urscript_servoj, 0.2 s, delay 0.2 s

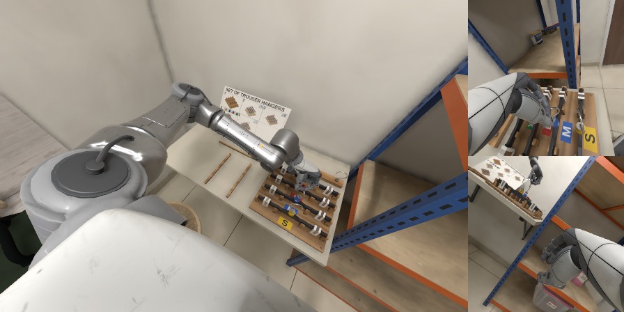R joints -2 59 -116 91 -83 -95 149, 98 -330 812, 49 5 -87, 87 7 50, 26, tips 15 30 134, 25 71 135, 6 72 136, -11 72 131. L joints 65 45 -89 118 49 -37 51, 511 -28 1024, -22 -16 -96, -58 81 0, 0, tips 19 -45 123, 20 -57 124, 7 -48 69, -11 -46 61. Torso joints 900. Base. Head 33 51. Camera 117 40 1593, 53 34 -78, 55 -84 0
servoj([-0.0294, 1.0273, -2.0272, 1.5905, -1.4565, -1.6581, 2.5953]) # right
rq_move(192) # right
set_thumb([0.015, 0.030, 0.134]) # right
set_index([0.025, 0.071, 0.135]) # right
set_middle([0.006, 0.072, 0.136]) # right
set_ring([-0.011, 0.072, 0.131]) # right
servoj([1.1350, 0.7787, -1.5449, 2.0563, 0.8589, -0.6381, 0.8839]) # left
rq_move(255) # left
set_thumb([0.019, -0.045, 0.123]) # left
set_index([0.020, -0.057, 0.124]) # left
set_middle([0.007, -0.048, 0.069]) # left
set_ring([-0.011, -0.046, 0.061]) # left
set_torso([0.900])
set_base([0.000, 0.000, 0.0000])
set_head([0.5770, 0.8881])

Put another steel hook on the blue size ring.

servoj([1.1389, 0.7720, -1.5470, 2.0390, 0.8707, -0.6297, 0.8724]) # left
set_thumb([0.020, -0.056, 0.117]) # left
set_index([0.022, -0.047, 0.118]) # left
set_middle([0.007, -0.048, 0.068]) # left
set_base([0.000, 0.000, -0.0002])
